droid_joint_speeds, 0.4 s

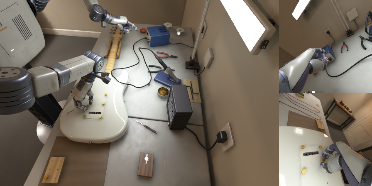R joints 93 11 -115 96 102 -100 -162, 423 -84 82, 0 0 -100, -41 -91 0, 17, tips 15 31 124, 24 63 125, 6 63 125, -10 40 66, -22 39 59. L joints 41 98 -73 135 4 -63 107, 430 464 138, 32 20 -93, -79 -48 -37, 0, tips 33 -78 94, 29 -110 121, 5 -40 64, -10 -37 59, -22 -37 54. Torso joints 642. Base. Camera 791 -405 716, -19 58 -79, 95 31 0

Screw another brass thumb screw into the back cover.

[-0.01, 0.00, 0.00, -0.01, 0.01, 0.00, 0.02, 0.92, 0.000, 0.012, 0.000, 0.000, -0.008, 0.000, 0.000, -0.014, 0.000, 0.000, 0.000, 0.000, 0.000, 0.000, 0.000, 0.00, 0.00, 0.00, 0.00, 0.00, 0.00, 0.00, 1.00, 0.000, 0.000, 0.000, 0.000, 0.000, 0.000, 0.000, 0.000, 0.000, 0.000, 0.000, 0.000, 0.000, 0.000, 0.000, 0.000, 0.000, 0.000, 0.000]
